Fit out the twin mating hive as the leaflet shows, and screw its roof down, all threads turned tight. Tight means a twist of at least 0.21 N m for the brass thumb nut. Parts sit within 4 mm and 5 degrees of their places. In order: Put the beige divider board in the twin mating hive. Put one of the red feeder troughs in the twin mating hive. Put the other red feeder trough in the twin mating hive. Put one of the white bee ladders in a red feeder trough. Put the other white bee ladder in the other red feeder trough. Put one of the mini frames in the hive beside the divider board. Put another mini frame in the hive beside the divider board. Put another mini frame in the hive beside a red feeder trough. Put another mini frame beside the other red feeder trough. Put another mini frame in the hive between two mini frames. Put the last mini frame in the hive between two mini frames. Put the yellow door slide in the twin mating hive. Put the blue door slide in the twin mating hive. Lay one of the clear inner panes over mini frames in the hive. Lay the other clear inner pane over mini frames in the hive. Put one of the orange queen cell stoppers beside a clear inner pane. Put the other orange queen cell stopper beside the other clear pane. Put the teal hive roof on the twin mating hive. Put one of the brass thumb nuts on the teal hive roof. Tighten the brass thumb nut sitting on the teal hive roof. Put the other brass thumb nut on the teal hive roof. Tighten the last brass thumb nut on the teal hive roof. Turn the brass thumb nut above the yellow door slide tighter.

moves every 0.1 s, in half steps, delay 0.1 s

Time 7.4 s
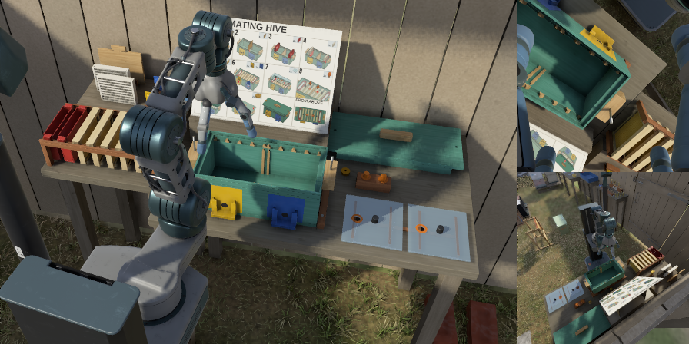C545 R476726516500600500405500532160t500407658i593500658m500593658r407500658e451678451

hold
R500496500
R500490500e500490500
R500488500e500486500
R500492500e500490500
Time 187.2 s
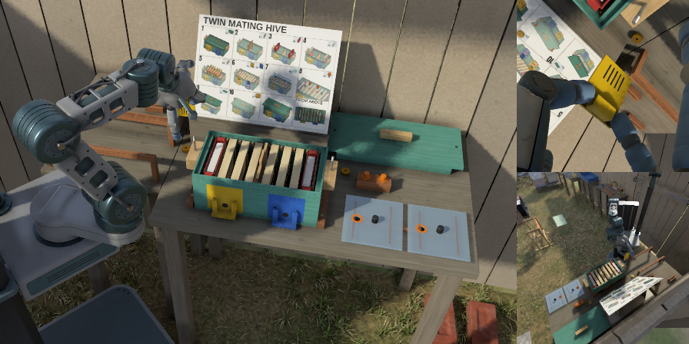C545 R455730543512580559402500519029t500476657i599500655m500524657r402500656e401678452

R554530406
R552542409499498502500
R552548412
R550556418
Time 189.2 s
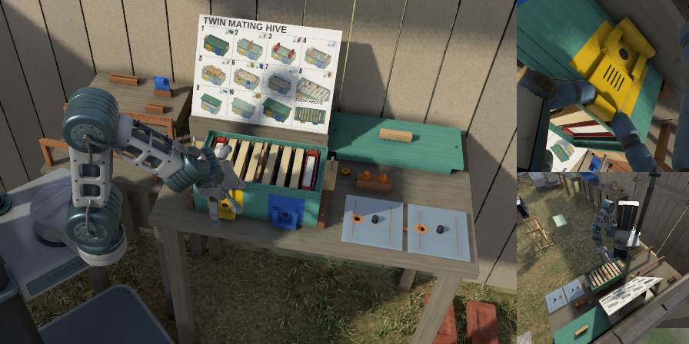C545 R479773508510581558402500518029t500476657i599500655m500524657r402500656e423674456

R498510499501500498500
R502510501
R502508501
hold
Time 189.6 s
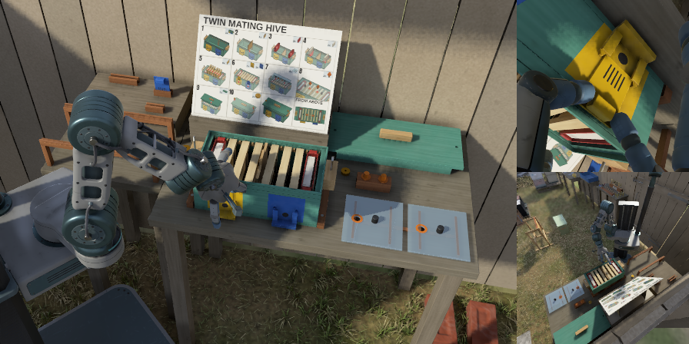C545 R480775509510581558402500517029t500476657i599500655m500524657r402500656e425675455

hold
hold
R500520500
R500540500502500501500e531512495
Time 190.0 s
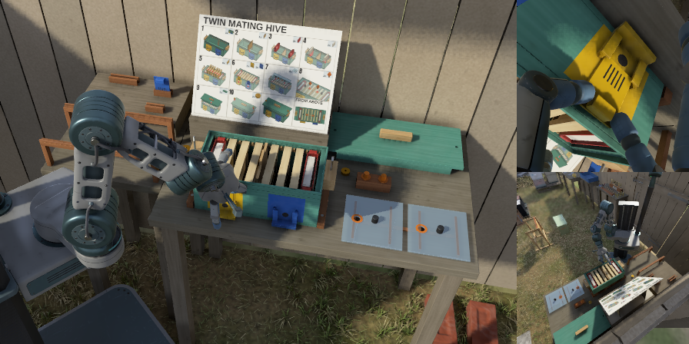C545 R480776509511581558402500518029t500476657i599500655m500524657r402500656e425675455

R500544500e533516492
R500534500
R500518500
hold
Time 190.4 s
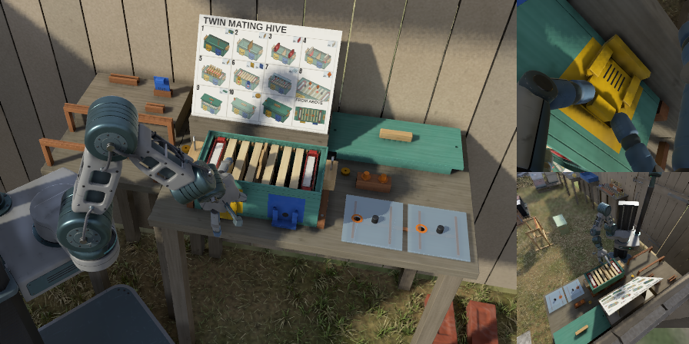C545 R480784509510580559402500517029t500476657i599500655m500524657r402500656e432678454

hold
hold
hold
Rt500511495i501500499m500482491r498500499
Rt500505497i511500493m500491495r488500493
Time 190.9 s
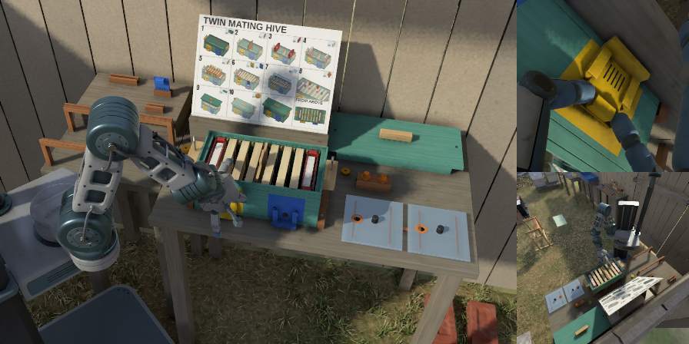C545 R480785509510580559402500518029t500476657i599500655m500524657r402500656e432678454

Rt500497500i515500491m500501499r485500491
Rt500495501i520500487m500505501r480500487
Rt500494501i517500488m500506501r483500488
Rt500497500r488500491
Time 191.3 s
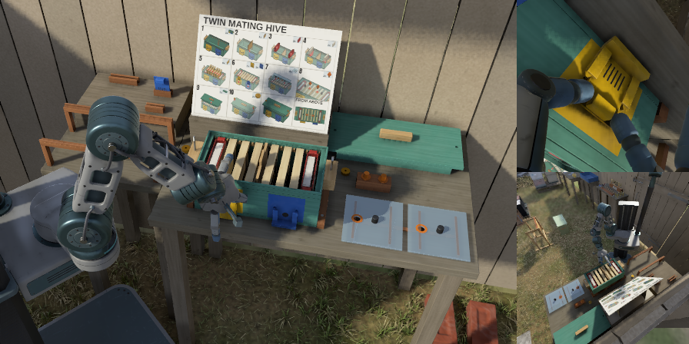C545 R480784509510580559402500518033t500474657i613500647m500525656r388500647e432678454

R499490494t500499500m500502500
R496472485
R493450485
R492434497
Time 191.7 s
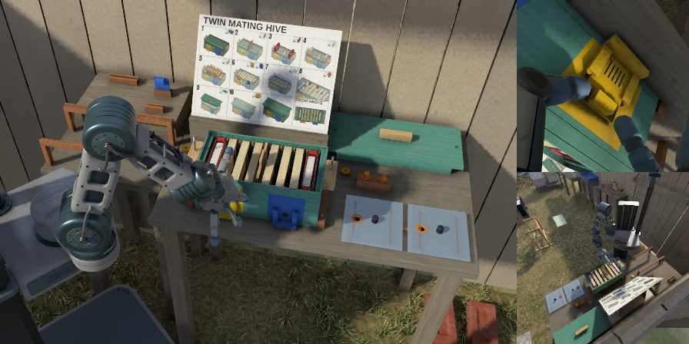C545 R479782507510580559402500518040t500470657i623500639m500530657r377500639e430677453

R492420511
R489408522
R481404536
R474412553
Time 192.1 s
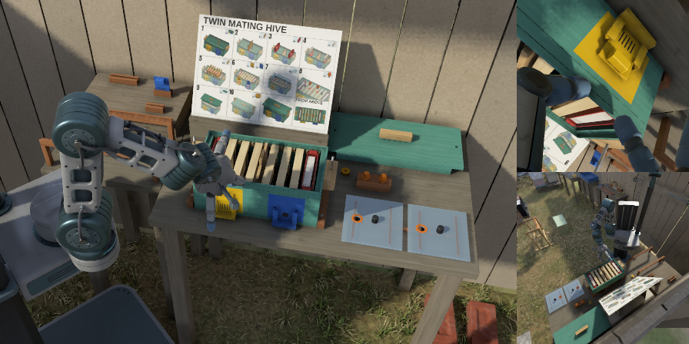C545 R477765509511580559402500518040t500470657i624500639m500530657r376500638e417674452

R468426568500500500500
R464438580
R460446585
R458450588
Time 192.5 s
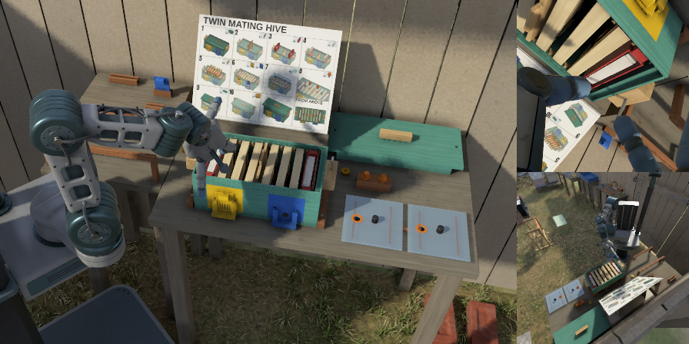C545 R471749522511581558402500518040t500470657i624500639m500530657r376500638e407674453

R457456590
R454468593
R455482596
R453498597500502500500
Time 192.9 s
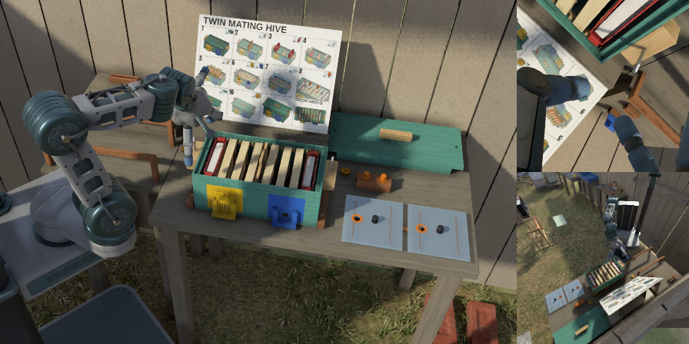C545 R462739541511581558402500518040t500470657i624500639m500530657r376500638e406675454

R453508597
R452514596e545494540
R453514597
R452514596
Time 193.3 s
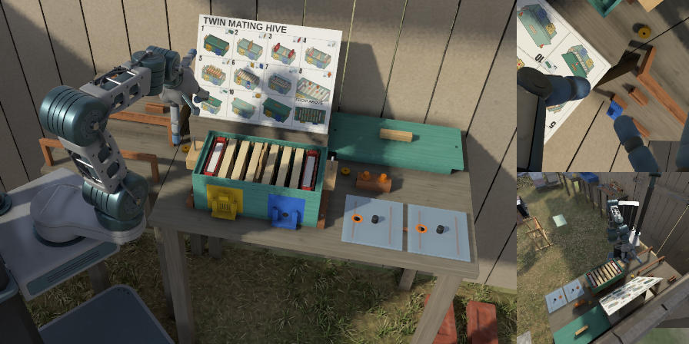C545 R452740563511581558402500519040t500470657i624500639m500530657r376500638e415675461

R453516597
R453514597
R452514596
R452514596
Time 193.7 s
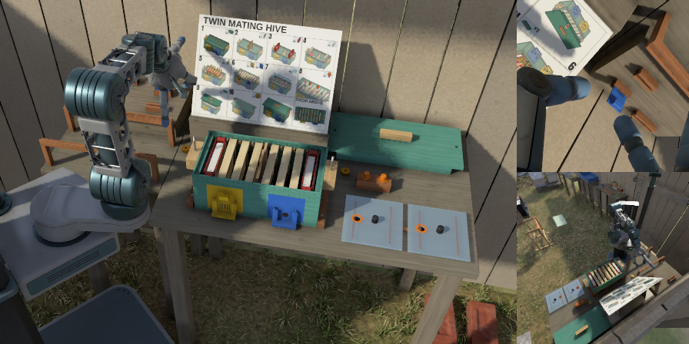C545 R442744583511581558402500519040t500470657i624500639m500530657r376500638e421674477

R453516597
R455516596
R456520594501502498500
R457526590
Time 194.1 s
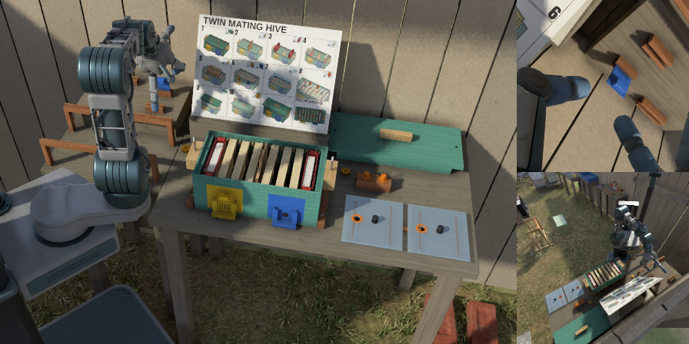C545 R432747604511581558402500519040t500470657i624500639m500530657r376500638e422674498

R465542571
R477564548502500501500
R488572523
R497566508
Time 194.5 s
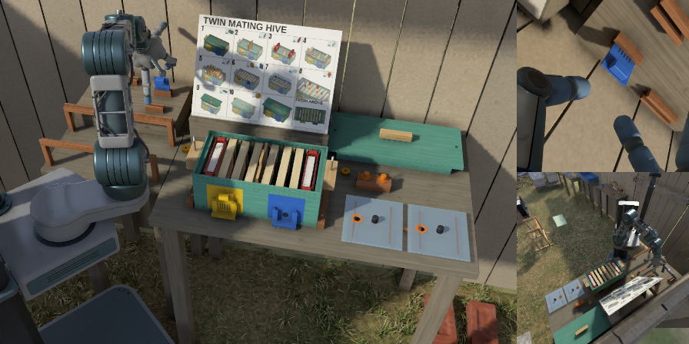C545 R425756620512581557402500520040t500470657i624500639m500530657r376500638e418676516

R500546500
R502520497
hold
hold
